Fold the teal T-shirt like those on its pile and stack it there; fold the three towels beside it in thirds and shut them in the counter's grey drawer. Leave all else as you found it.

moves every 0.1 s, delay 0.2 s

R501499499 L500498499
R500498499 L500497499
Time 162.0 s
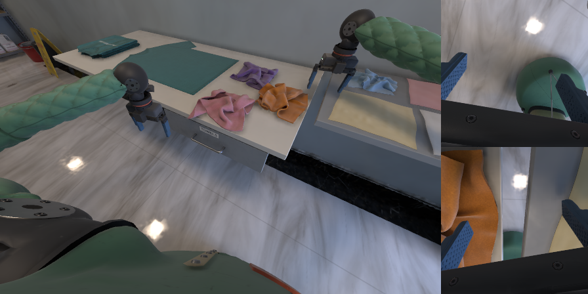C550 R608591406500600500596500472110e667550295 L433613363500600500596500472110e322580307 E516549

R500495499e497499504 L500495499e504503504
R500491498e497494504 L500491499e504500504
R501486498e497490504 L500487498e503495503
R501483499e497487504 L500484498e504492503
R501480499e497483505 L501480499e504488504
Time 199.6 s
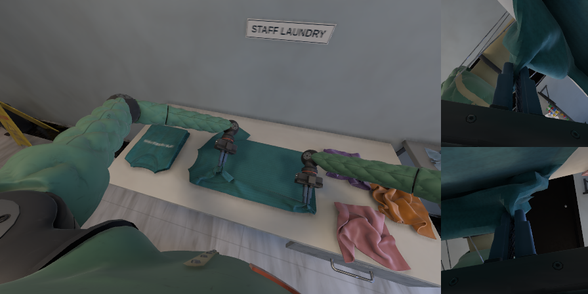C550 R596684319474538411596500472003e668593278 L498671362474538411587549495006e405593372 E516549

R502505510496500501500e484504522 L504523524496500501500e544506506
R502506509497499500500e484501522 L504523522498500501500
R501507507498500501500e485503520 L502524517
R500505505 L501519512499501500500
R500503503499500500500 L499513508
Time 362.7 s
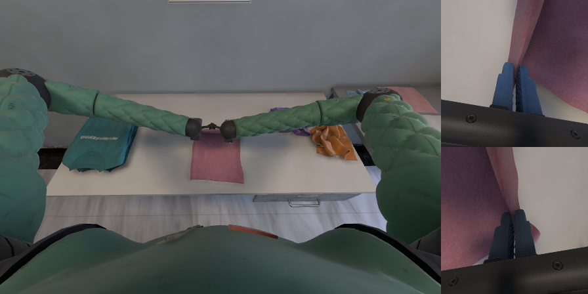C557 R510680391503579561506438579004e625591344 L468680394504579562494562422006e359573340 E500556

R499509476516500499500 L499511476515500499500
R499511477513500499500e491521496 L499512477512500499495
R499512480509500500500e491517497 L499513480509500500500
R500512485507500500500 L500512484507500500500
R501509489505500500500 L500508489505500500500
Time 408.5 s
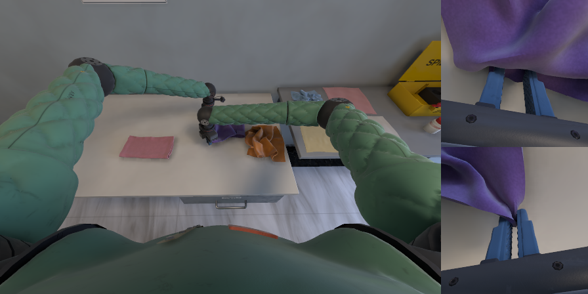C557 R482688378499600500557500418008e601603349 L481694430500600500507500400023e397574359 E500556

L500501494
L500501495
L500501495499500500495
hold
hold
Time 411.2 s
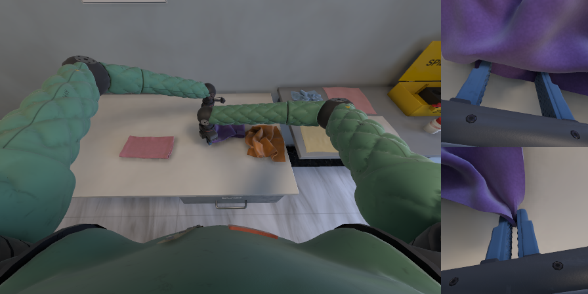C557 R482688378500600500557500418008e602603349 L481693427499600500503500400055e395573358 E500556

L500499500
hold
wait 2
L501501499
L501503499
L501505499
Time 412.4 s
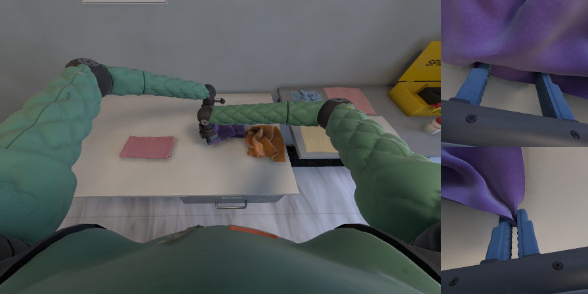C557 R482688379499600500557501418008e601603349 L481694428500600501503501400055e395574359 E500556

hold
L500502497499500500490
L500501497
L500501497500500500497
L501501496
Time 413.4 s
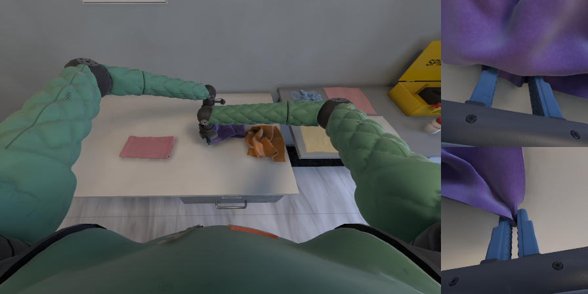C557 R482688379499600500557501418008e601603349 L481694426499600500503500400031e395574358 E500556

L500502497
L500502496500500500494
L500502496
L500502496500500500496
L500502496
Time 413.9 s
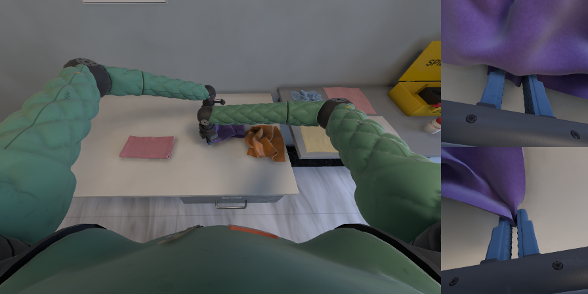C557 R482688379499600500557501418008e601603349 L481694426500600501503501400022e394574358 E500556

L500502496500500500494
L500502496
L500502497500500500495
L500502496
L500502496500500500496
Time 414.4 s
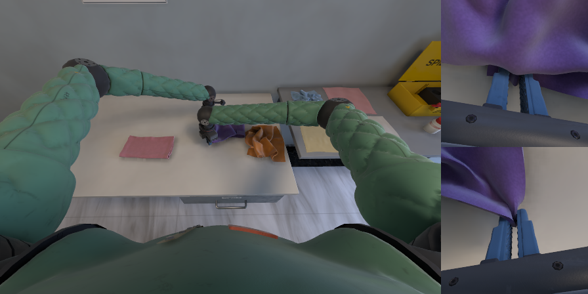C557 R482688379499600500557501418008e601603349 L481694425500600501503501400011e394574358 E500556

hold
L500502497
hold
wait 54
R500493499 L499497497
R501486499500499500500 L499490497
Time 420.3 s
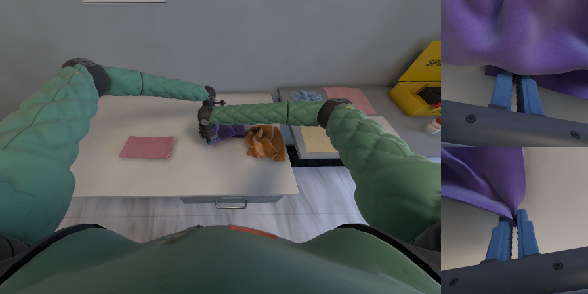C557 R482688379499600500557500418008e601603349 L481694424500600501503501400008e393574358 E500556

R501478499500498500500 L499481498499499501500
R501474498500498499500 L499473499499498500500
R501468497500498499500e500485506 L498465499500498500500e498486502
R502464498500496499500e501482507 L497461499500498500500e496483501
R503459499500492500500e504479507 L497456499500497500500e496481500
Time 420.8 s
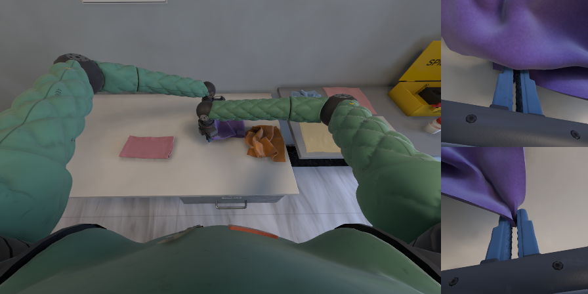C557 R482679378500600500559500419008e603600350 L480687423500600500505500400006e391571357 E500556

R505459500499489500500e505478506 L495456498499494500500e493483499
R507459501499486500500e506477505 L493456498499490500500e493483499
R509460503500485500500e507477504 L491458497500486500500e490483498
R511462503500485500500e509478503 L488460497500485501500e490484496
R512462505500485500500 L487460496500484501500e490485496
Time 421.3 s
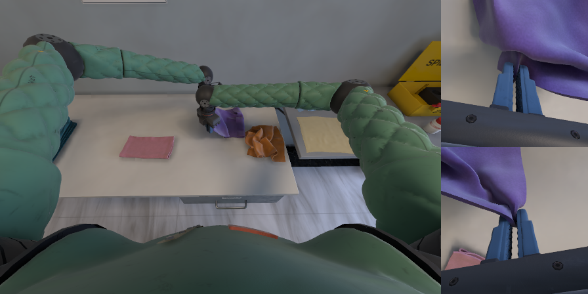C557 R484660379500600500572500431008e606588353 L478666423500600500516500401006e384558356 E500556

R513463505500484500500 L486460495500484500500e488485495
R513464506500484500500e505488500 L485462495500484500500e488485494
R512465507500485499500e506481501 L485463496500484500500e491486493
R511467507499485499500e505479502 L487464496499484500500e492487494
R510466509500484500500e505478502 L488465497499484500500
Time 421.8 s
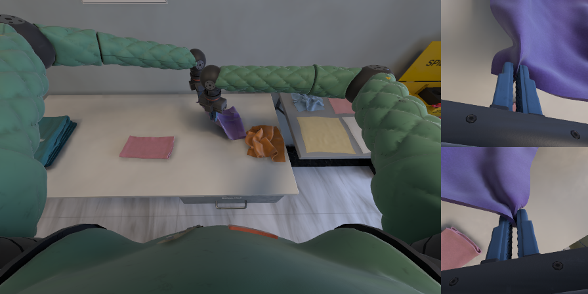C557 R490641382500600500589500453008e613577353 L470646421500600500543500410006e375547352 E500556

R510469510500484500500e503485501 L490466498500484500500
R510469512500485500500e502485501 L491467499500484501500
R509471514499485500500e502485501 L491468499500484500500
R509472516500485500500 L492470499500484500500
R509472518500484500500 L492469499500484500500
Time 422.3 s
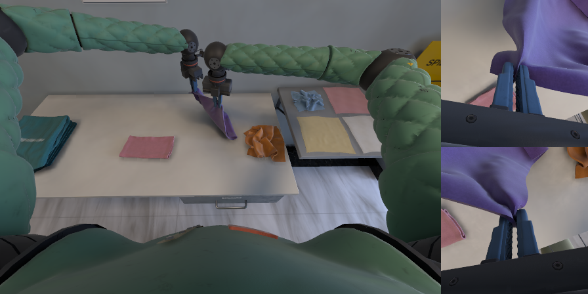C557 R495625388500600500598500479008e617566354 L465629421500600500567500425006e368537347 E500556

R508472519500484500500 L493470499500484500500
R508472521500485500500 L493470499500484501500
R507473521500485499500 L494471499500484501500e503489500
R506472521500485499500 L495471499500484500500e503489500
R505472521501485500500 L496470499500484500500e503490500
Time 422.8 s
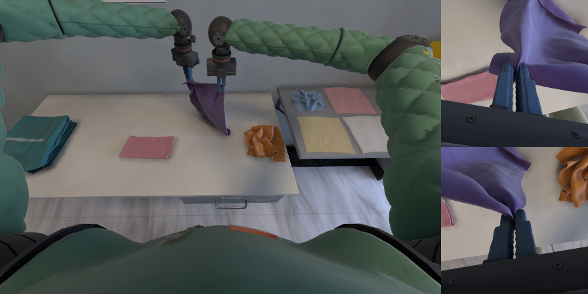C557 R499612398500600500600500507005e618558354 L460615421499600500585500447006e364530344 E500556

R505471522501485501500 L497470499500484500500e504492501
R504472524500484500500 L498469501500484500500e506491502
R504472525500484500500 L498469503500484500500e508491503
R503473525500485500500 L498471504500485500500e509492504
R503475524500487500500 L499473505500486500500e510493505
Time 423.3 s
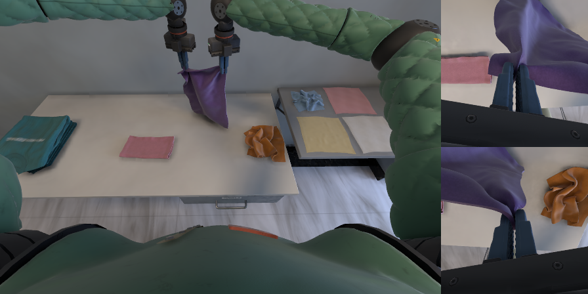C557 R501598410501600500594500534005e616550355 L458600422500600500596500474006e362523341 E500556

R502477522501488500500 L500476505500488500500
R502481519501490500500 L500479504500490500500
R502485514501492500500 L500484502500492501500
R501488510500494500500 L501488501500494501500
R501493505 L502493500
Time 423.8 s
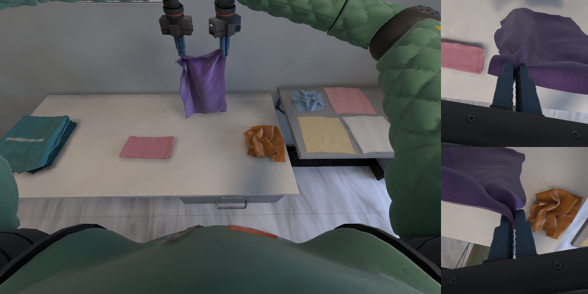C557 R502587422500600500585500553005e611544357 L457588424500600499600500495006e363517340 E500556

L501496499500499500500
R502498499
hold
hold
hold
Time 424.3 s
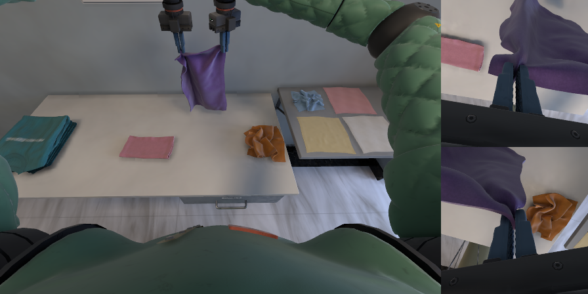C557 R502585424500600500582500557005e610543357 L457587425499600499600501499006e364515340 E500556

L502498499
R502498498
L502498498
L502498498
hold
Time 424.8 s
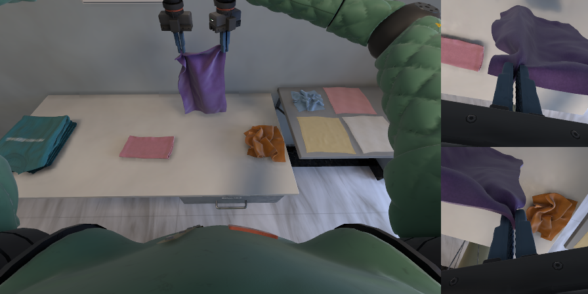C557 R502585424500600500582500557005e610543357 L457586425499600499600500499006e364515340 E500556

hold
hold
hold
hold
hold
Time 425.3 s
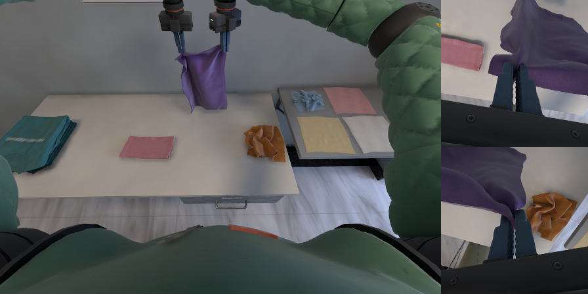C557 R502585424500600500582500557005e610543357 L457586425499600499600501499006e364515340 E500556

hold
hold
hold
hold
hold
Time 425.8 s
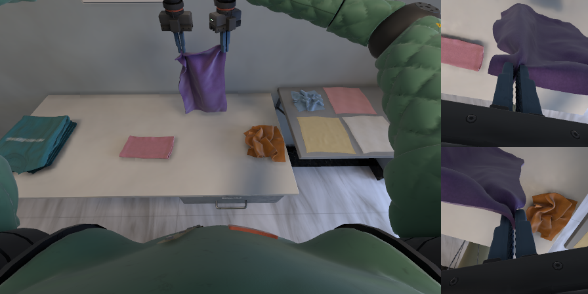C557 R502585424500600500582500557005e610543357 L457586425499600499600501499006e364515340 E500556

hold
hold
hold
hold
hold
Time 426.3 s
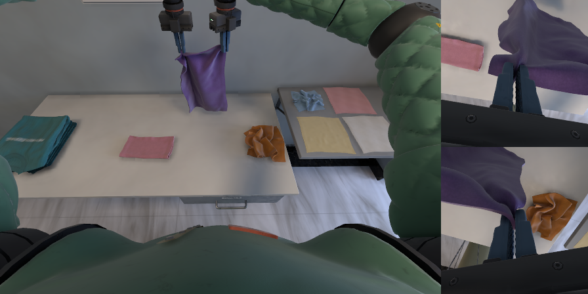C557 R502585424500600500582500557005e610543357 L457586425499600499600501499006e364515340 E500556

hold
hold
hold
hold
hold
